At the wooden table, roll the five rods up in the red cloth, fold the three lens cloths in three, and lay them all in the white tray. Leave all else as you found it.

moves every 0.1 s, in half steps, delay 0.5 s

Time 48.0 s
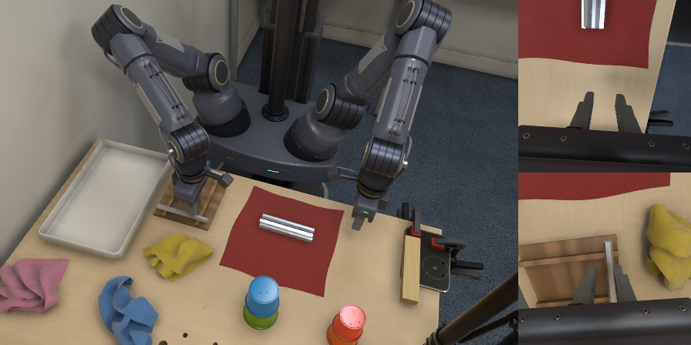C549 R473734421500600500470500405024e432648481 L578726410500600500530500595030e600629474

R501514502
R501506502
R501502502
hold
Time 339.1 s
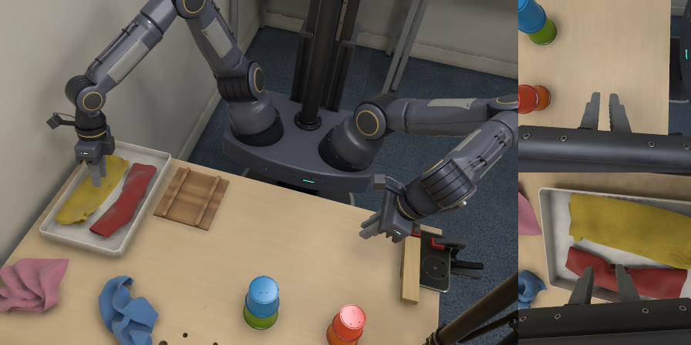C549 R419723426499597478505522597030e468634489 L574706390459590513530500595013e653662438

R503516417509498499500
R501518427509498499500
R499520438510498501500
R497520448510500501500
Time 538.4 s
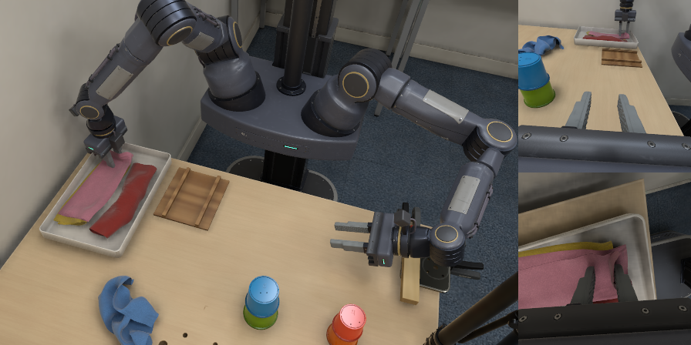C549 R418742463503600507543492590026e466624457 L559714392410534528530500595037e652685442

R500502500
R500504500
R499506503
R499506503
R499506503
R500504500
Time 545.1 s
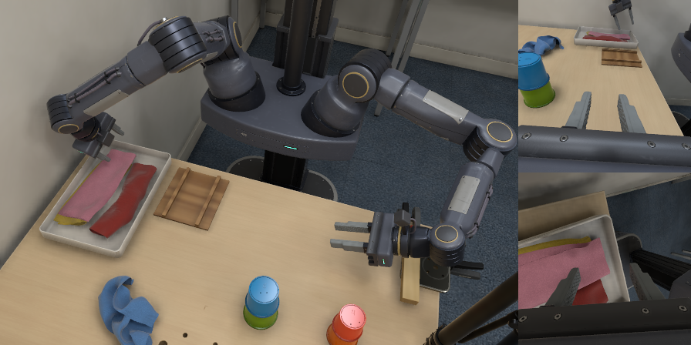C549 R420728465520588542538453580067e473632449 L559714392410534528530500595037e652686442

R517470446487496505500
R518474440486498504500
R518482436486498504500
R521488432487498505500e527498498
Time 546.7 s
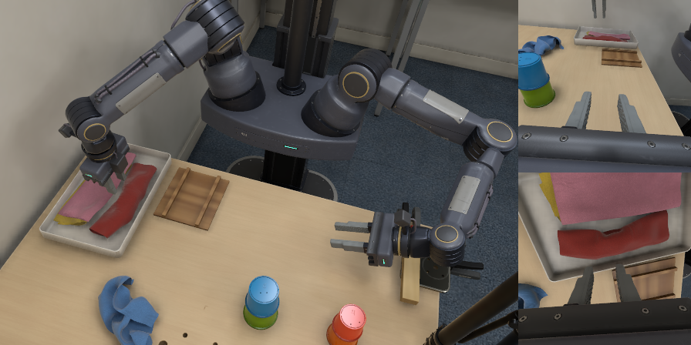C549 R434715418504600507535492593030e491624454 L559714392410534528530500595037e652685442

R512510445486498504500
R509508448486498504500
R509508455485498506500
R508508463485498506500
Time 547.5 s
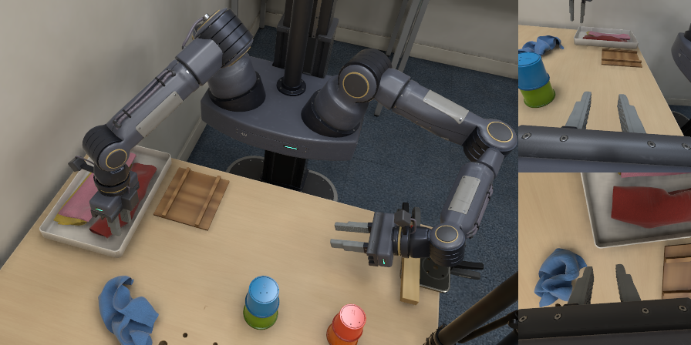C549 R441719390496599486531515594030e495630450 L559714392410534528530500595037e652686442

hold
hold
hold
hold
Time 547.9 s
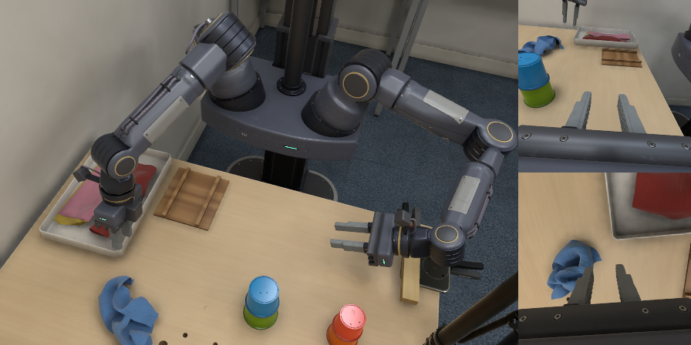C549 R442720385493598479529522593030e496631450 L559714392410534528530500595037e652686442

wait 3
R499502503502500499500
R501506502506500499500
R504514502510500497500
R506520503511500496500
R510526501511500496500
R512532500511500496500
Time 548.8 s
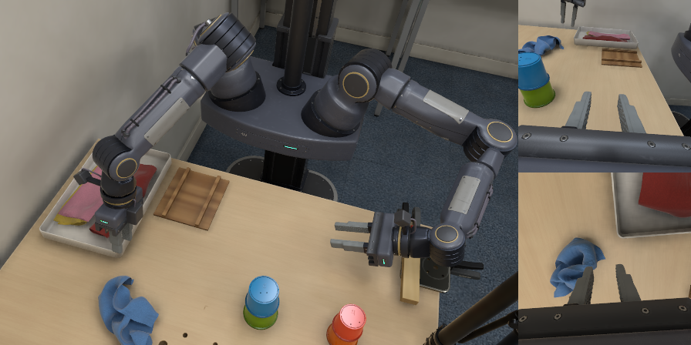C549 R443720384493597478529523593030e496631449 L559714392410534528530500595037e652686442

R511536498511500496500
R509534499511500496500
R507536500511500496500
R506536499511500496500
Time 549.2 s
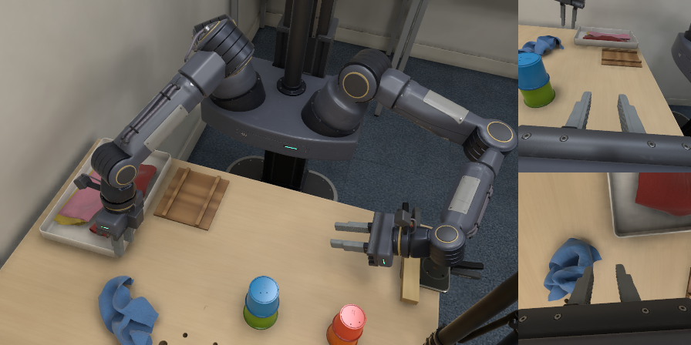C549 R444724384495599486530515594030e495636447 L559714392410534528530500595037e652686442

R501536497510500497500
R500534496510500497500e487546482
R498534497
R498532497
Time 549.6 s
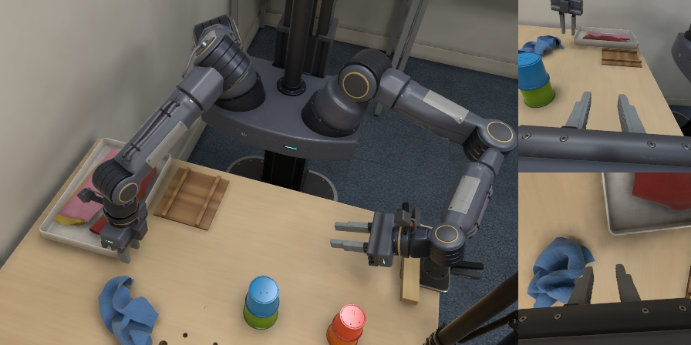C549 R446731384498600493530507595030e493642443 L559714392410534528530500595037e652685442

R498528497500500500500
R498522497
R497514499
R498508501
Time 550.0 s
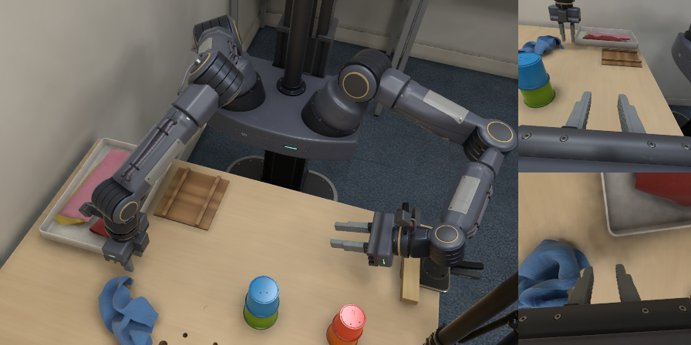C549 R447740382500600501530499595030e491651439 L559714392410534528530500595037e652685442

R500504500
hold
hold
hold
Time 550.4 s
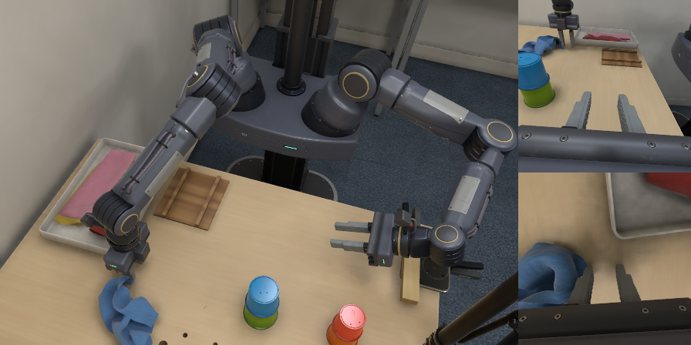C549 R446744382500600501530499595030e489654438 L559714392410534528530500595037e652685442

hold
R499500503
R499502503
R499504503
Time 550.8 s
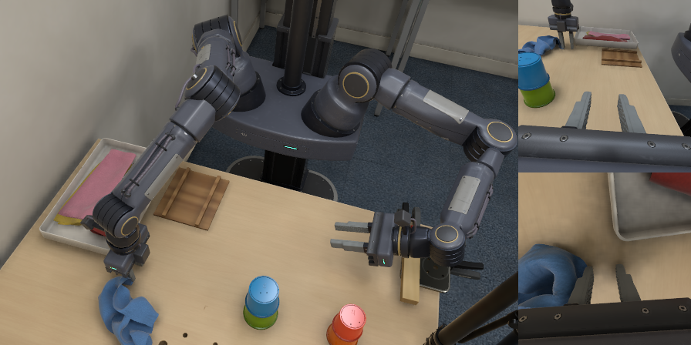C549 R446745381500600501530499595030e489655438 L559714392410534528530500595037e652686442

hold
R499502503
R499504503
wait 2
R500502504
R503502505
R507502508
R510502513
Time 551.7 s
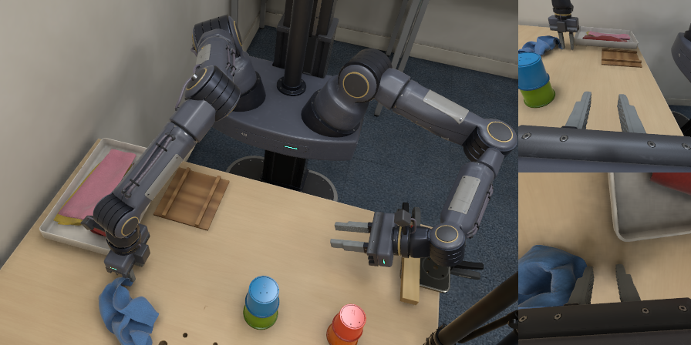C549 R446746381500600501530499595030e489655438 L559714392410534528530500595037e652685442

R515502517
R518502519
R521502520
R522502522
R522500522
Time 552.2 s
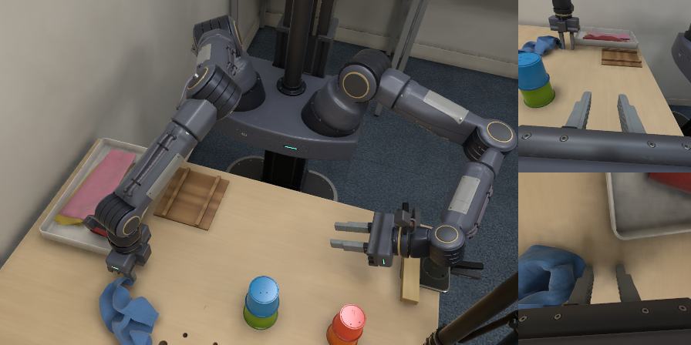C549 R448746382500600501530499595031e491654439 L559714392410534528530500595037e652686442

R522500522
R522502522
R522502522
R522502522
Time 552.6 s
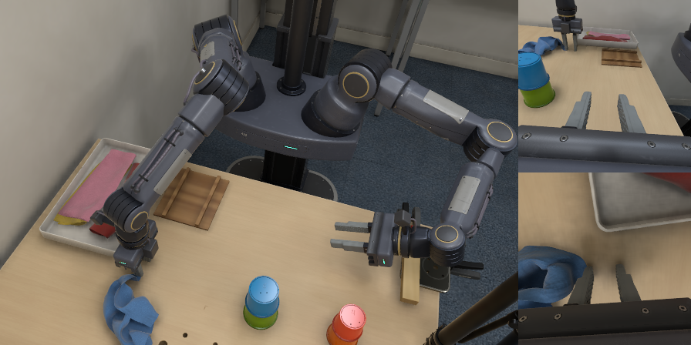C549 R452746386500600501530500595031e495651440 L559714392410534528530500595037e652686442

R520502523
R522502522
R522502522
R521502520
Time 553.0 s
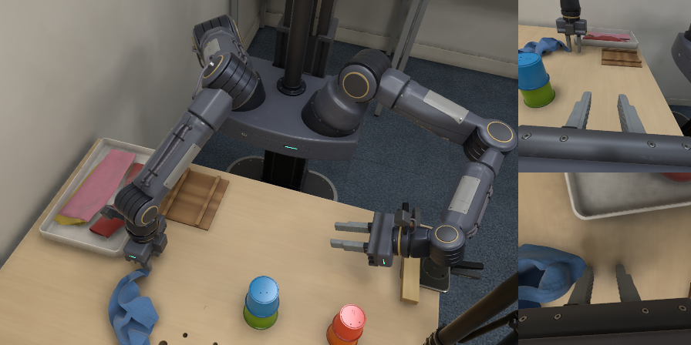C549 R456746390500600501530499595031e499647442 L559714392410534528530500595037e652686442

R516500519
R511502515
R506502510
R504500507
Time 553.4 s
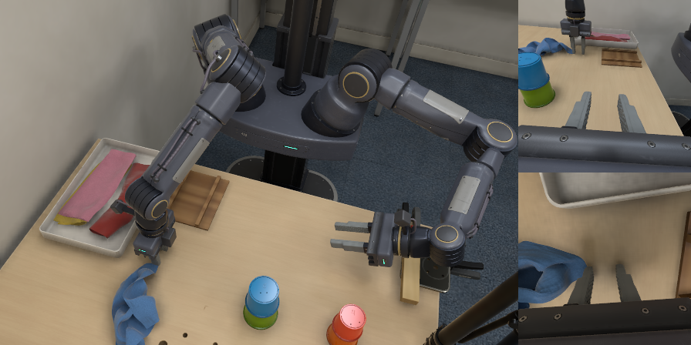C549 R461746393500600500530500595031e503645444 L559714392410534528530500595037e652686442

hold
hold
hold
hold
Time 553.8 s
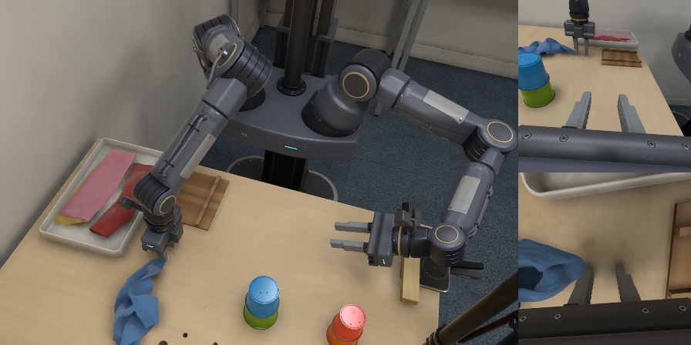C549 R463746396500600501530499595031e505643445 L559714392410534528530500595037e652686442

hold
R499498503
R499496503
R499492503
R498486501500504500500
R498482501500512500500
R500480500500520500500
R499480498498524501500
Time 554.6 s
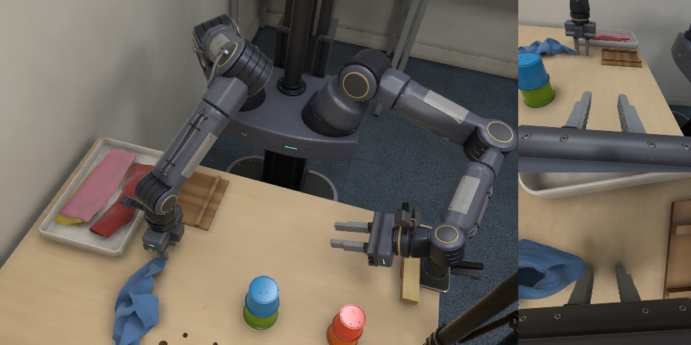C549 R464745396500600501530499595030e505643445 L559714392410534528530500595037e652686442

R497482495498524501500
R496486493498526501500
R496488489498526501500
R497492488500526500500
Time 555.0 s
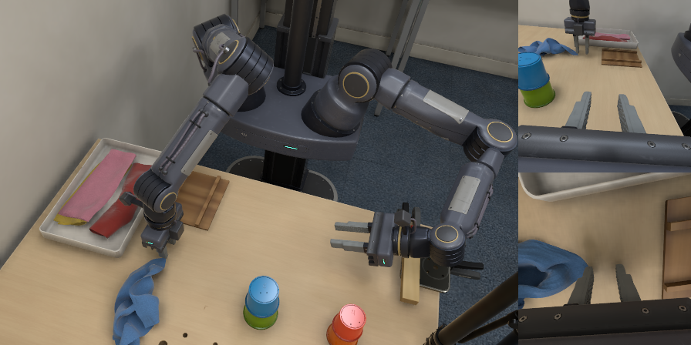C549 R464742396500600501537499593030e506641446 L559714392410534528530500595037e652685442

R498496485500526500500
R496500486498526501500
R498502489498524501500
R499502494498520501500
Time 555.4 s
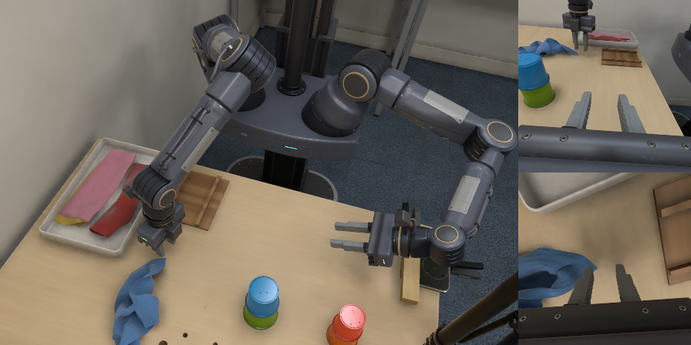C549 R463739394500600500554500584030e507641446 L559714392410534528530500595037e652685442

R498500497497516499500
hold
R498498501500504500500
hold
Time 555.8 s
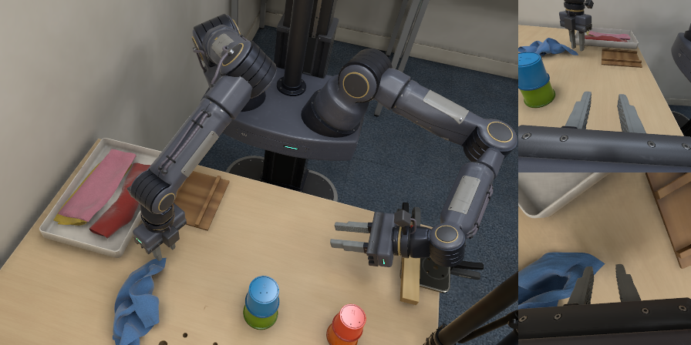C549 R463739391499600500568501573030e507644445 L559714392410534528530500595037e652685442

hold
R498502501498498501500
R496504500498496501500
R495508499
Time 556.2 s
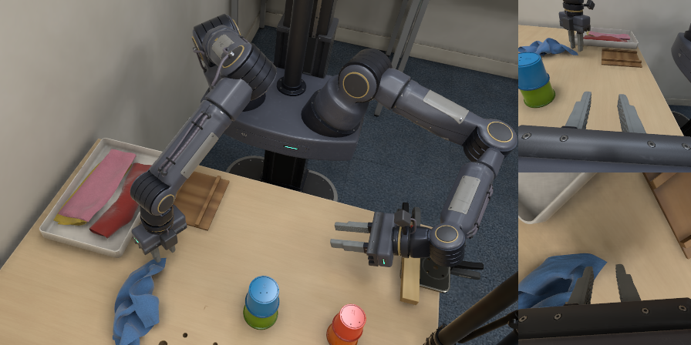C549 R463739390499600499574501568030e507645445 L559714392410534528530500595037e652685442

R494512497499496498500e496516493
R495514499499496498500
R497514502500496500500
R498514501
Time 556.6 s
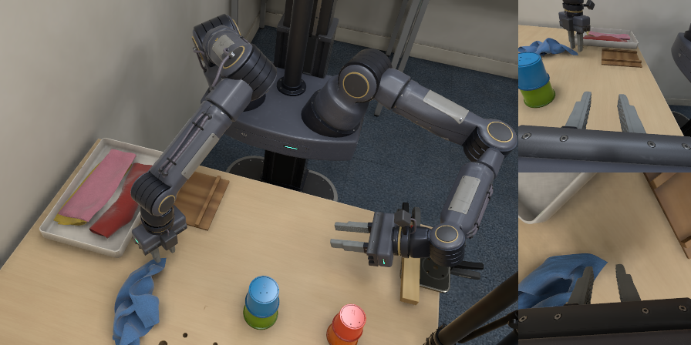C549 R463740390498600499573502568030e507645445 L559714392410534528530500595037e652685442

R498514501
R499510503
R499506503
R499504503
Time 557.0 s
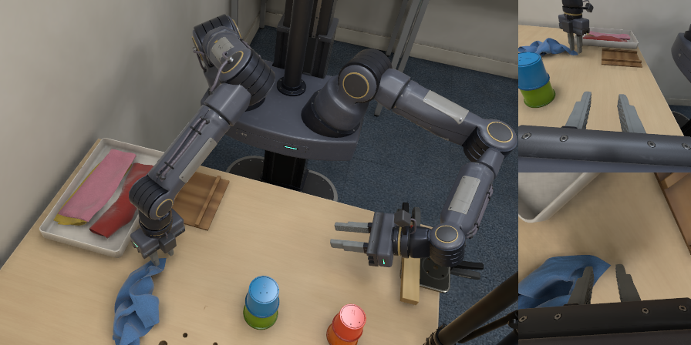C549 R462743389499600499571502570030e507647443 L559714392410534528530500595037e652686442

hold
hold
hold
hold
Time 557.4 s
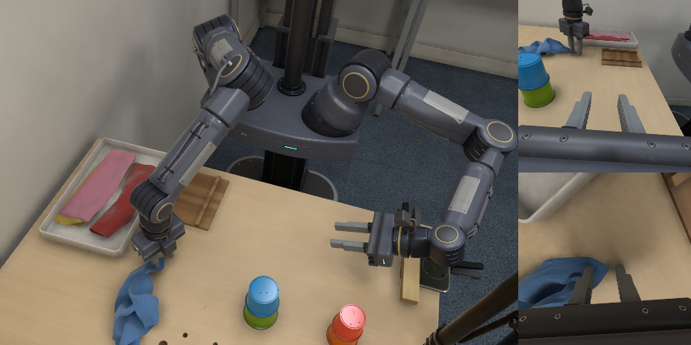C549 R462745389499600499571502570030e506649443 L559714392410534528530500595037e652686442

hold
R499502503
R498504501
R498506501
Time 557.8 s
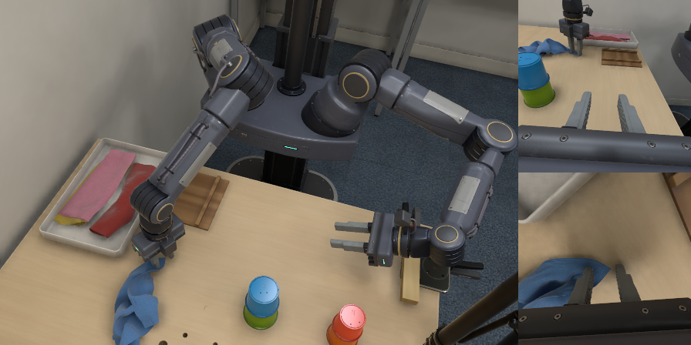C549 R462746389499600499571502570030e506649443 L559714392410534528530500595037e652686442

hold
R499506503
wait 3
R498506501500500500494
R497504499
R497504499
R496504500500500500494
R495504499
R495504499498502501497
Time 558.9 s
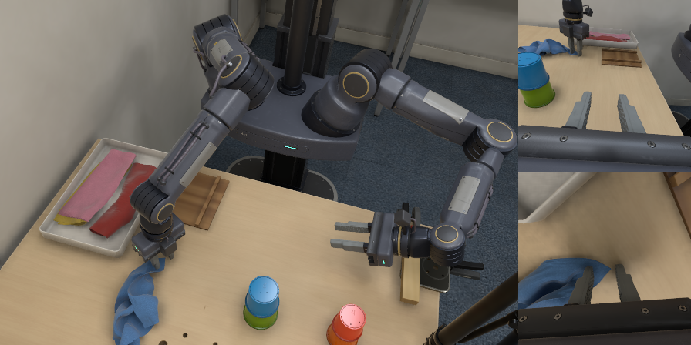C549 R461746389499600498571502570030e506649443 L559714392410534528530500595037e651686442

hold
R498504501500500500500
hold
hold
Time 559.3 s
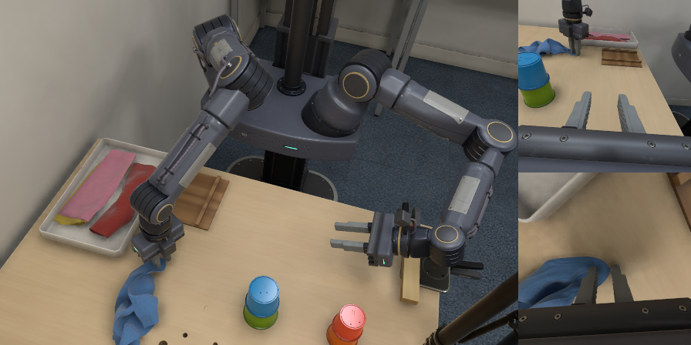C549 R461746388498600498571503570018e506649442 L559714392410534528530500595037e652686442

hold
R499504503500500500494
R497502502
R496502500
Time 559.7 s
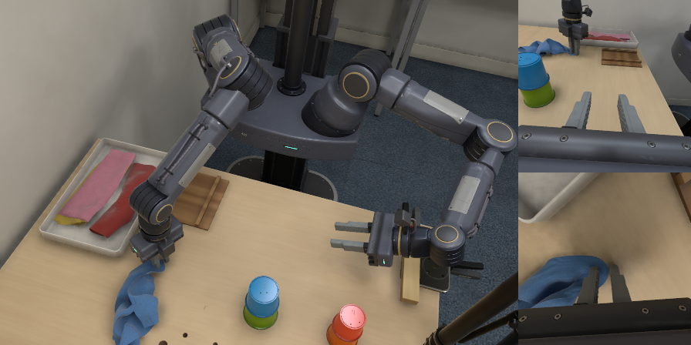C549 R460746388498600497571504570015e506650442 L559714392410534528530500595037e652686442

R496502500500500500504
R497502499498500501504
R497500499498500501504
hold
R496502500
hold
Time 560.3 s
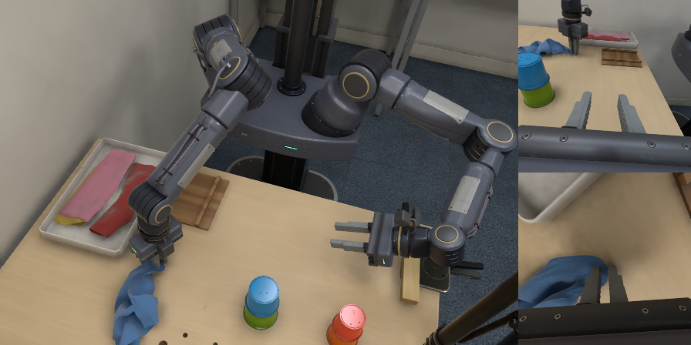C549 R460746388497600497571504570009e505650442 L559714392410534528530500595037e652686442

hold
hold
R499502503500500500504
hold
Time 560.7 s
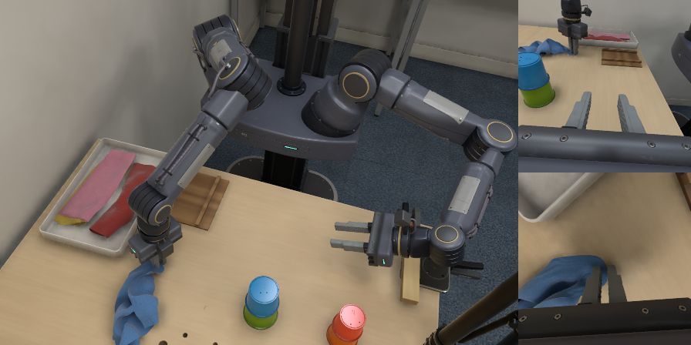C549 R459746387497600497571505570008e505650442 L559714392410534528530500595037e652686442

R499502503500500500504
hold
hold
R499496503
